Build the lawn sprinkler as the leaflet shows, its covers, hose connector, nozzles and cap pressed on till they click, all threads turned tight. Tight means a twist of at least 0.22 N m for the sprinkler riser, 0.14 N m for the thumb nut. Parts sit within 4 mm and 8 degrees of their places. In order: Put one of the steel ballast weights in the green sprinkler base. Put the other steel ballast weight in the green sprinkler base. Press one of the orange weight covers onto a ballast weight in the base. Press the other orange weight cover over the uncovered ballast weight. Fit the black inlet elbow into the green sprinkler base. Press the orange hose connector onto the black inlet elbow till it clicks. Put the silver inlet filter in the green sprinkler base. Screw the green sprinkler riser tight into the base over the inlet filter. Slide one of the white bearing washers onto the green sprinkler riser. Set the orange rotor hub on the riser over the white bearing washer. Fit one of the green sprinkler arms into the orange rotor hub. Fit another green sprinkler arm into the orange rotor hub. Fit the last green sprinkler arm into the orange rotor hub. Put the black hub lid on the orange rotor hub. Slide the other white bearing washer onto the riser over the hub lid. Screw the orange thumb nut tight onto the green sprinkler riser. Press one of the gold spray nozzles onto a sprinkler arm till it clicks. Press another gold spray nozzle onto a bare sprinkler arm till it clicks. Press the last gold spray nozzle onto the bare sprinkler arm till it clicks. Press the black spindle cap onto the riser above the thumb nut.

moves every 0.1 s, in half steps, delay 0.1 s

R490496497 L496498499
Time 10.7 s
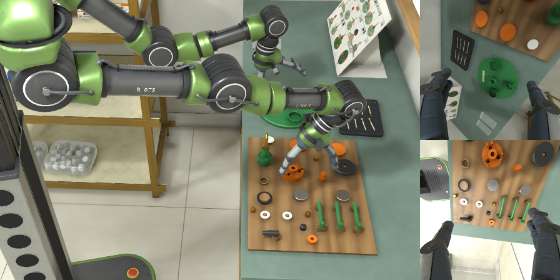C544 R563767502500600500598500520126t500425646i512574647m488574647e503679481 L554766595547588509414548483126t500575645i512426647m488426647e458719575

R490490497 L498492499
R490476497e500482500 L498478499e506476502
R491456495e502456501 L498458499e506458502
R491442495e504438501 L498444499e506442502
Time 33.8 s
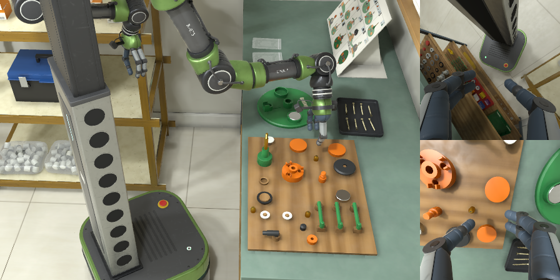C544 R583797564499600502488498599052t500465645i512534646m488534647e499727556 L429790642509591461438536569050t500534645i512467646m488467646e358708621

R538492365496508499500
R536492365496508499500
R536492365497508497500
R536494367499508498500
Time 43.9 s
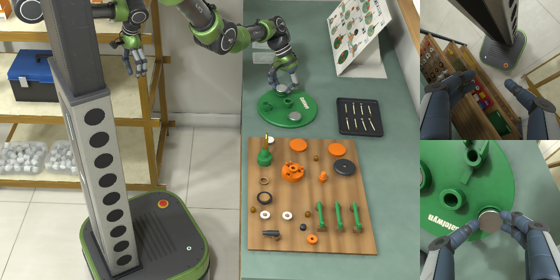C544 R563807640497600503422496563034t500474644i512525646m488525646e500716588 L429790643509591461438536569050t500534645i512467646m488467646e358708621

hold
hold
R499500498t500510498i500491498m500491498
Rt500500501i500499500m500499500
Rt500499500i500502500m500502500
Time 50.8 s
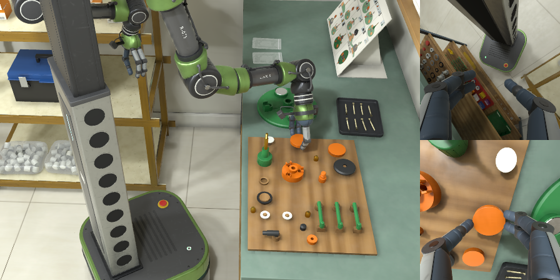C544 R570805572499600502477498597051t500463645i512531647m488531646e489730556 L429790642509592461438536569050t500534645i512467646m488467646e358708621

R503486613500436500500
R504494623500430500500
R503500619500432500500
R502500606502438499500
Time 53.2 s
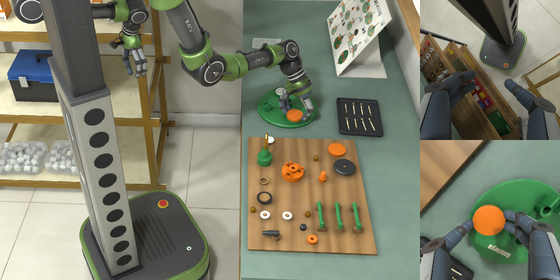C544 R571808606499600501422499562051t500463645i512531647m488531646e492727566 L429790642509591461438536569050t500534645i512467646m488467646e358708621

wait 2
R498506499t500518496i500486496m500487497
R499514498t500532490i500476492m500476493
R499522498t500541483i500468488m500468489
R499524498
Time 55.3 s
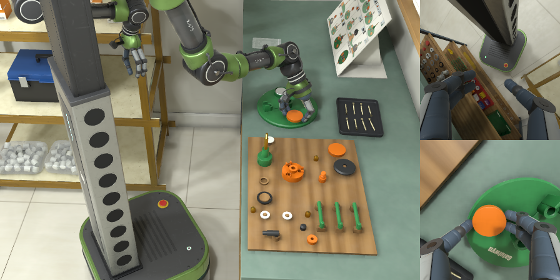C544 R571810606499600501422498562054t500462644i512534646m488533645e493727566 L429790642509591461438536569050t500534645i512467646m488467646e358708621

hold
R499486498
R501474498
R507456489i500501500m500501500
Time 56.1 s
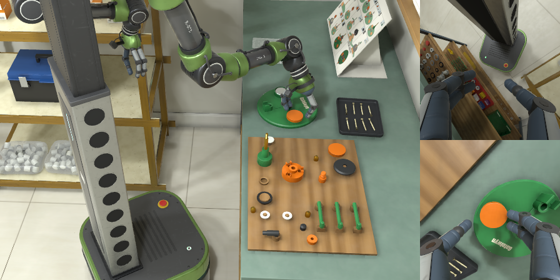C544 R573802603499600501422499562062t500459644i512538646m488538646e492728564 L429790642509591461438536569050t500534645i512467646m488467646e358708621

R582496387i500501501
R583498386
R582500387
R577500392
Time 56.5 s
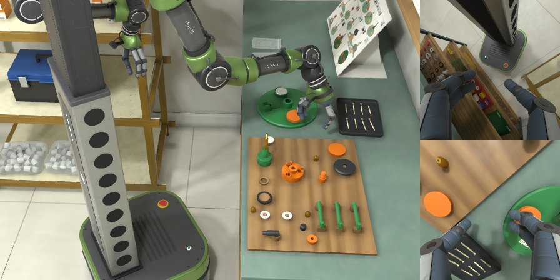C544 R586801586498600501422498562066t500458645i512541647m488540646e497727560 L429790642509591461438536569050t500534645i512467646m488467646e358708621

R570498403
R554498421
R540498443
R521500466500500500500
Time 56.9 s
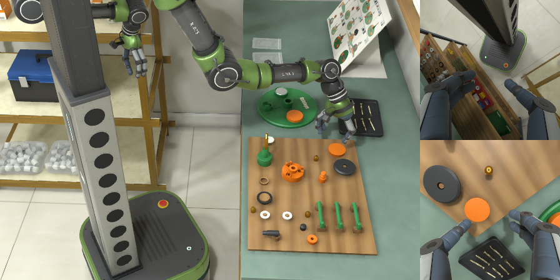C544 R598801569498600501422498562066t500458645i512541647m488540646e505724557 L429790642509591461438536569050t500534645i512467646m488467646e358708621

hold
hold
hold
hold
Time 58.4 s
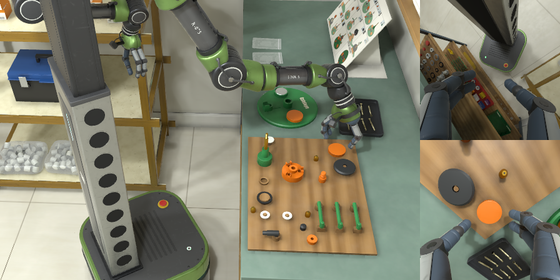C544 R601802565498600501422498562066t500458645i512541647m488540646e507723556 L429790642509592461438536569050t500534645i512467646m488467646e358708621

R499538498
R498538499
R498534499
R498528499
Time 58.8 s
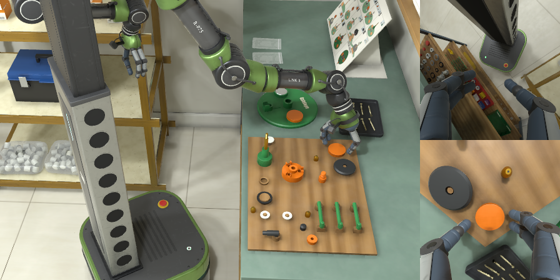C544 R601809565498600501422498562066t500458645i512541647m488540646e509722557 L429790642509592461438536569050t500534645i512467646m488467646e358708621

R498518499
R498510499
hold
hold
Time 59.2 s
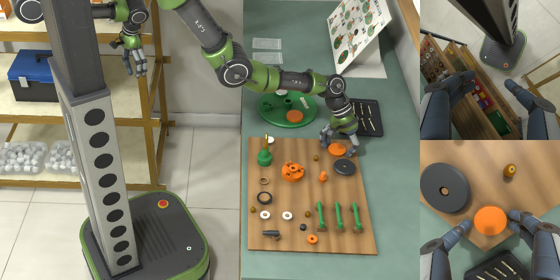C544 R601812565498600501422498562065t500458645i512541647m488540646e511721557 L429790642509592461438536569050t500534645i512467646m488467646e358708621

Rt500504500i500496500m500496500
Rt500505500i500495500m500495500
Ri500495500m500495500
Rt500505500i500495500m500495500
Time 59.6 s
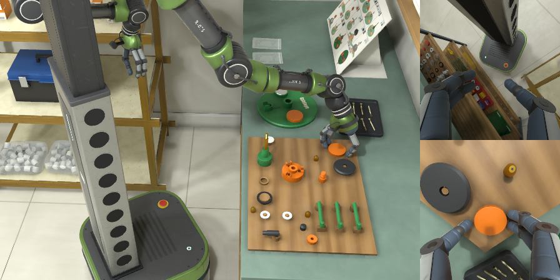C544 R601812565499600501422498562060t500460645i512537647m488537646e511721557 L429790642509592461438536569050t500534645i512467646m488467646e358708621

Rt500505500i500495499m500495500
Rt500505500i500495499m500495500
Rt500505500i500495500m500495500
Rt500502500i500499500m500499500
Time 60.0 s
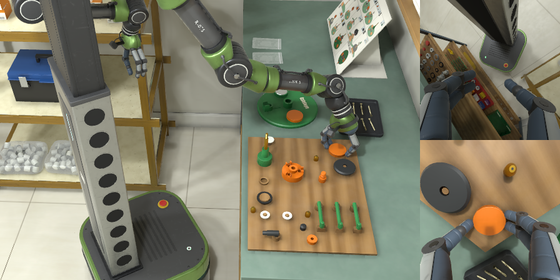C544 R601812565499600501422499562053t500462645i512533646m488533646e511721557 L429790642509592461438536569050t500534645i512467646m488467646e358708621

Rt500505500i500497500m500498500
Rt500509499i500495499m500495499
hold
Rt500509499i500494499m500494499
hold
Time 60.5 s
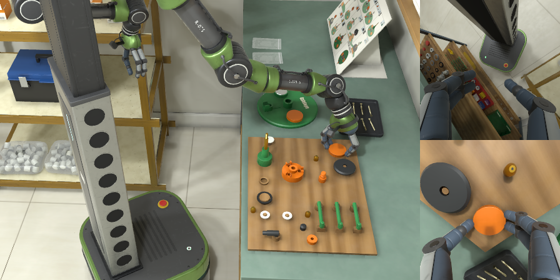C544 R601812565499600501422499562051t500464645i512532647m488532646e511721557 L429790642509592461438536569050t500534645i512467646m488467646e358708621

hold
R496492499
R496478501
R491456510500498500500
R485440525500494500500
R465446559500488500500
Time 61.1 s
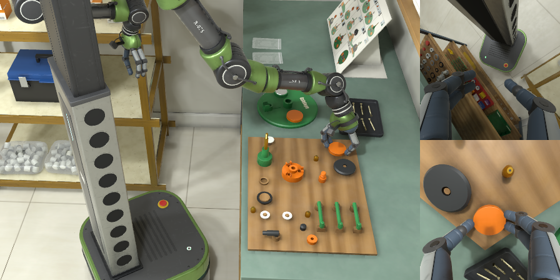C544 R601809565498600501422498562051t500464645i512532647m488532646e510722557 L429790642509592461438536569050t500534645i512467646m488467646e358708621

R450462592500482500500
R438478616500476500500
R435486625500474500500
R432488629502474501500
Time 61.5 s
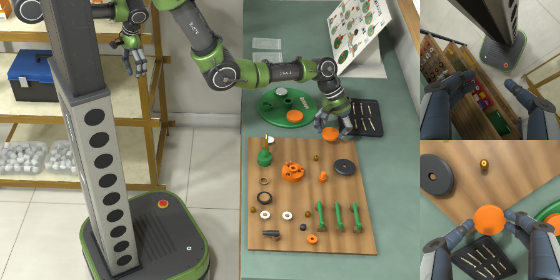C544 R595802577499600501417499555051t500464645i512532647m488532646e502725559 L429790642509592461438536569050t500534645i512467646m488467646e358708621

R432490629502474501500
R432488629502474501500
R433488627500474500500
R433488627500474500500
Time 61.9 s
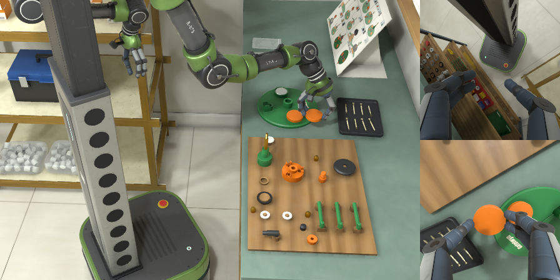C544 R584800599499600501409499542051t500464645i512532647m488532646e495727563 L429790642509591461438536569050t500534645i512467646m488467646e358708621

R433490627500472500500
R432490629501472502500
R433490627501474502500
R437498618502478501500
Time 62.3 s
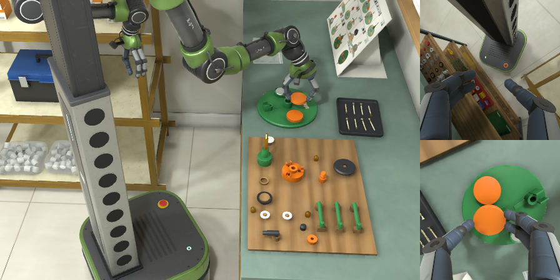C544 R573799620499600500404499528051t500464645i512532647m488532646e493726569 L429790642509591461438536569050t500534645i512467646m488467646e358708621

R446510601502480501500
R462524573
R475532545
R487528519
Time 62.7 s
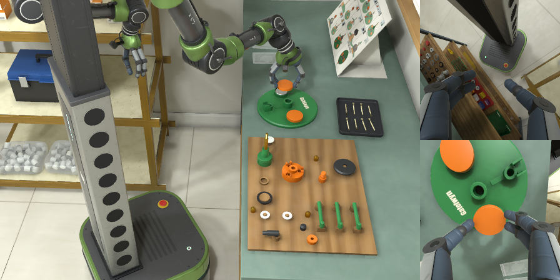C544 R564800638498600500401498516051t500464645i512532647m488532646e493724576 L429790643509591461438536569050t500534645i512467646m488467646e358708621

R494516507
hold
hold
hold
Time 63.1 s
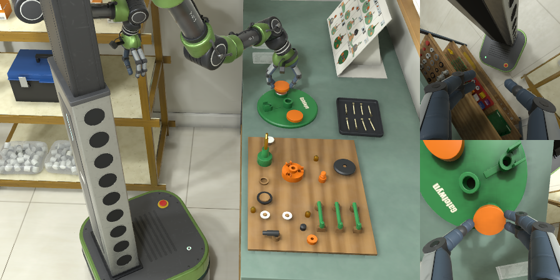C544 R562803640498600500401498515051t500464645i512532647m488532646e493723579 L429790642509591461438536569050t500534645i512467646m488467646e358708621

hold
hold
R501498498
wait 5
R496506499501500498500
R494514498
R494522498
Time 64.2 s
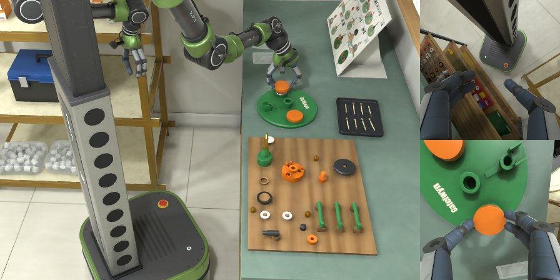C544 R563803640498600501401498515051t500464645i512532647m488532646e493723579 L429790642509591461438536569050t500534645i512467646m488467646e358708621

R496524499501500498500
R499522498
R501516498
hold
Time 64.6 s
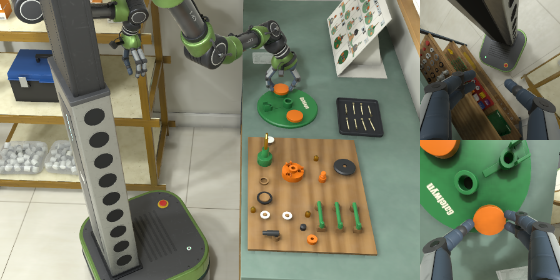C544 R562807641499600501401499515051t500464645i512532647m488532646e494723579 L429790642509591461438536569050t500534645i512467646m488467646e358708621

hold
hold
hold
R498508499t500518496i500486497m500486497
R498516499t500532489i500475493m500476493
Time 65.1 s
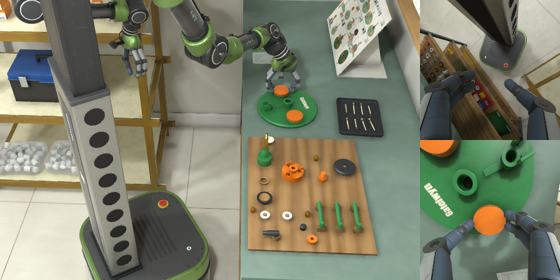C544 R562808640499600501401499515051t500464645i512532647m488532646e494723580 L429790642509591461438536569050t500534645i512467646m488467646e358708621

R498522499t500541483i500467489m500468489
R497524497t500540483i500467488m500468489
R497528497
R495530497t500538484
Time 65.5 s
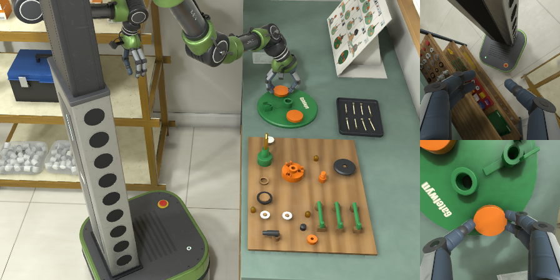C544 R562810641500600501401500515048t500467644i512532646m488531646e495722581 L428790642509591461438536569050t500534645i512467646m488467646e358708621

R495530497i500468489
hold
hold
hold
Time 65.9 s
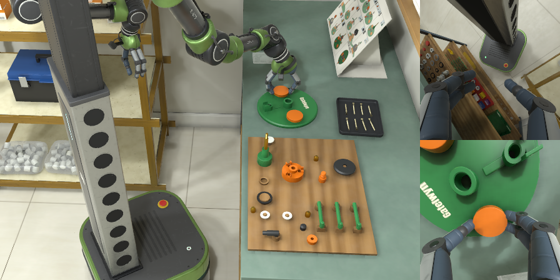C544 R562811641500600501401500516047t500467644i512532645m488531645e496721582 L428790642509592461438536569050t500534645i512467646m488467646e358708621

R497510497t500530490i500475494m500476494
R499498498t500511498i500491499m500491499
R499496498t500499500i500501500m500501500
R498498499498498499500t500498500i500502500m500502500
R498498499t500497500i500503500m500503500
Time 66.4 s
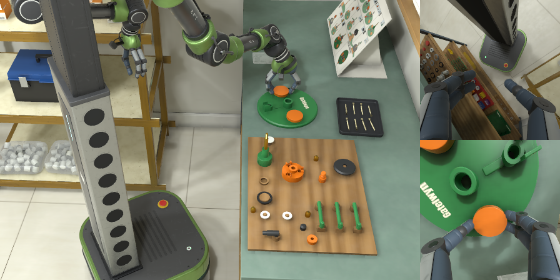C544 R562811641499600501401499516050t500465644i512533646m488532646e495722581 L429790642509591461438536569050t500534645i512467646m488467646e358708621

hold
hold
hold
R501488498
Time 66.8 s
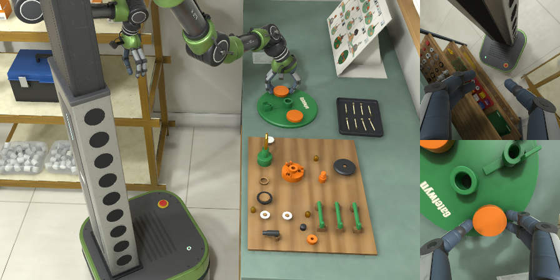C544 R562811641500600500401500515055t500462644i512535646m488534646e495722581 L429790642509591461438536569050t500534645i512467646m488467646e358708621

R501474496
R499454487500504500500i500502500m500502500
R500444469500506500500t500503502i500496501m500496501
R504452433500516500500t500511502i500488501m500489501
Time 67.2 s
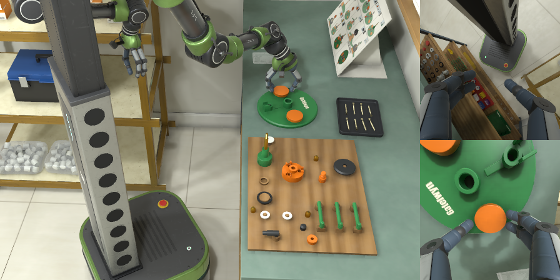C544 R563807641500600500401500515056t500462644i512536646m488535646e494723580 L429790643509591461438536569050t500534645i512467646m488467646e358708621

R507468396500524500500t500511501m500488500
R510486370500530500500t500511500i500494500m500495500
R511494358500532500500t500505500i500495500m500495500
R512496356500532500500t500503499i500496499m500497499
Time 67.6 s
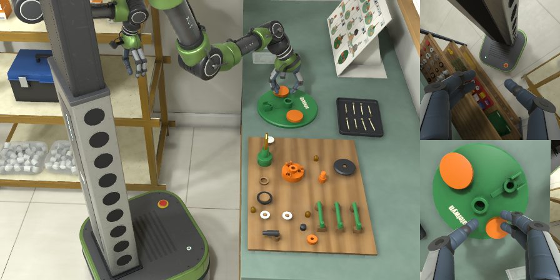C544 R564801627500600501403500526035t500473645i512526647m488525647e489727570 L429790642509591461438536569050t500534645i512467646m488467646e358708621

R512496356500532500500t500511496i500488497m500489497
R512496356498532499500t500504499i500496499m500497499
R512496356498532499500t500510497i500493498m500493498
R512496356498532499500t500495502i500504501m500504501
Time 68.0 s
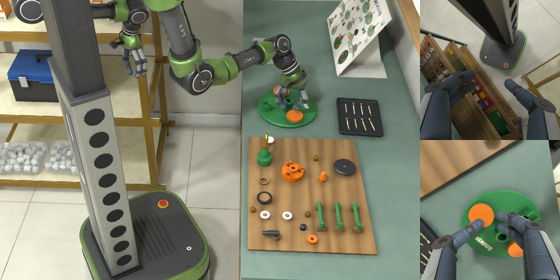C544 R566800603500600501410499543019t500482643i512518645m488518645e483731559 L429790642509591461438536569050t500534645i512467646m488467646e358708621

R511496358498534499500m500504502
R511496358498534499500
R509496358498534499500i500503501
R505496356498532499500
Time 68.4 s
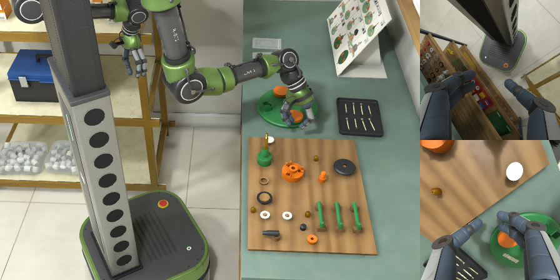C544 R568800580500600501420500560026t500478645i512521646m488521646e478732552 L429790642509591461438536569050t500534645i512467646m488467646e358708621

R503496358500534500500
R495496358498534499500
R486496360498536499500
R475496361498538499500
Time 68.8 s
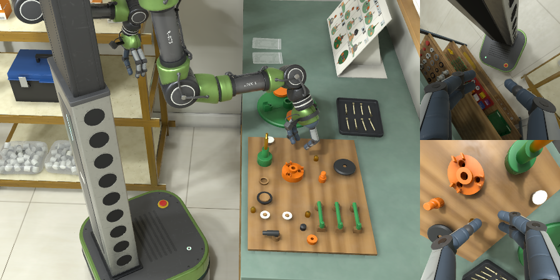C544 R569799556500600501433499574028t500477645i512522647m488522647e474733548 L429790642509591461438536569050t500534645i512467646m488467646e358708621

R465496362498538499500
R456496364498538499500
R449496366498538499500
R444496369498540501500
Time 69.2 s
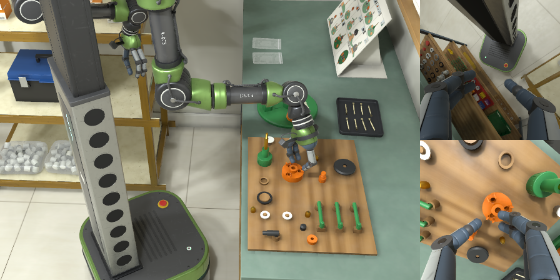C544 R565799533501600501450500586028t500477645i512522647m488522647e470733547 L429790642509591461438536569050t500534645i512467646m488467646e358708621

R444496371498540501500
R442496370498540501500
R442496370498540499500
R442496370498540499500
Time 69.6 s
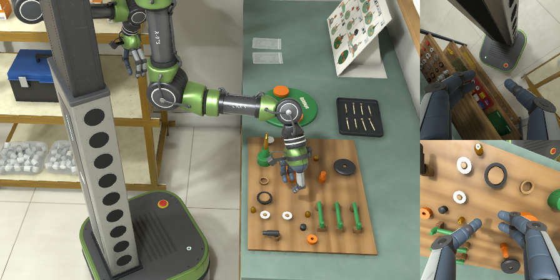C544 R555798512500600501471500596028t500477645i512522647m488522647e467733547 L429790642509591461438536569050t500534645i512467646m488467646e358708621

R444496371498540499500
R446496378499538502500
R451496389499534502500
R460496410498526501500
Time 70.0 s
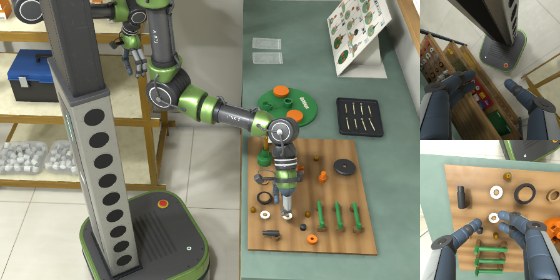C544 R546797490501600501493499600028t500477645i512522647m488522647e468733546 L429790642509591461438536569050t500534645i512467646m488467646e358708621

R472496434498520501500
R483498462
R492498483
R497498495
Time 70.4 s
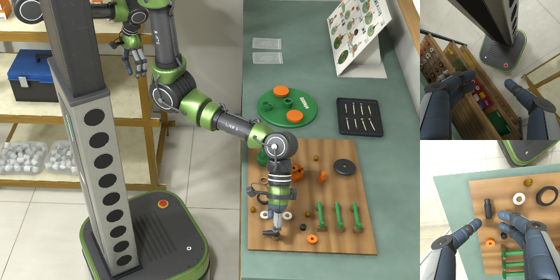C544 R541797478500600500506500600028t500477645i512522647m488522647e471733544 L429790642509592461438536569050t500534645i512467646m488467646e358708621

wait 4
R499500502
R501500504
hold
hold
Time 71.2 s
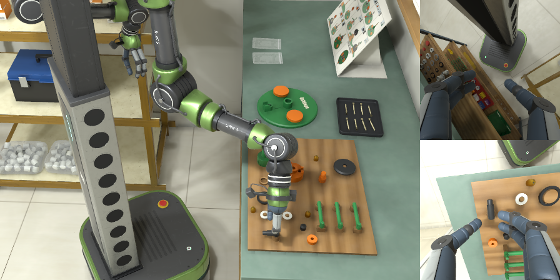C544 R540797477500600500507500600028t500477645i512522647m488522647e471733544 L429790642509592461438536569050t500534645i512467646m488467646e358708621

hold
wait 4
R498510501
R496522501500502500500
R496534501
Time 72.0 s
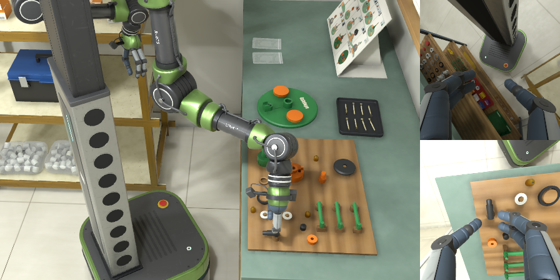C544 R541797478500600500506500600028t500477645i512522647m488522647e471733544 L429790642509592461438536569050t500534645i512467646m488467646e358708621

R498540501
R499538502
R499534502
R500526500
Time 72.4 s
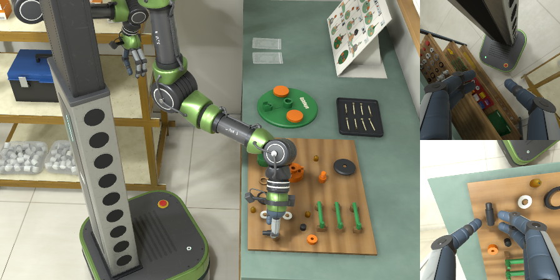C544 R540803478500600500507500600028t500477645i512522647m488522647e472733543 L429790642509592461438536569050t500534645i512467646m488467646e358708621

R498520499
hold
hold
hold
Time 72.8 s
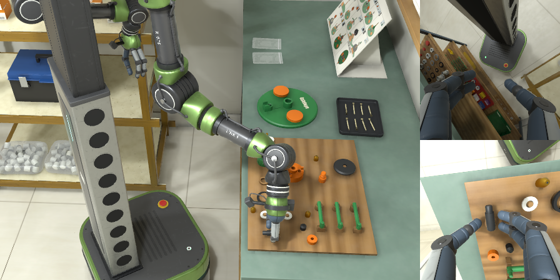C544 R540807478500600500507500600028t500477645i512522647m488522647e472733543 L429790642509592461438536569050t500534645i512467646m488467646e358708621

R499500502t500503500i500496500m500495500
Rt500504500i500495500
Ri500495500m500494500
Rt500504501i500495500m500494500
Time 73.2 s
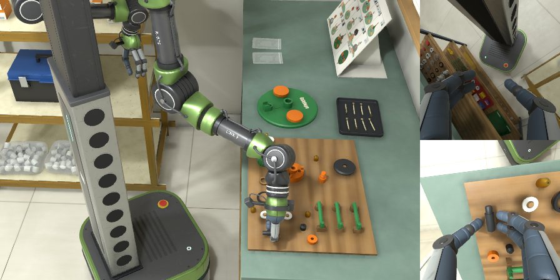C544 R540808478500600500507500600021t500480645i512519647m488518647e472733543 L429790642509592461438536569050t500534645i512467646m488467646e358708621

Rt500504501i500495500m500494500
Rt500505500i500495500m500494500
Rt500506500i500495500m500499500
Rt500503499i500498499m500497499
